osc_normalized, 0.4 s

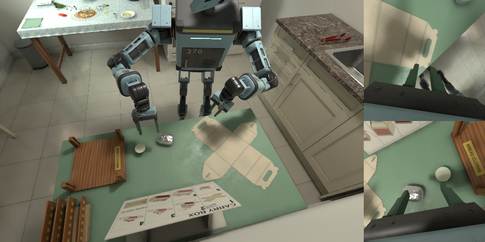R 628 -296 116, 45 16 -88, 11 -99 -12, 78. L 488 47 94, 0 -31 -95, -65 -72 24, 29. Base. Camera 1087 -153 873, -57 2 -82, 1 100 2

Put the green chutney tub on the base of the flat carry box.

[0.105, -0.263, -0.199, -0.128, 0.118, -0.423, -0.42, 0.019, -0.357, -0.177, 0.343, -0.010, -0.088, 0.47, 0.000, 0.000, 0.000]
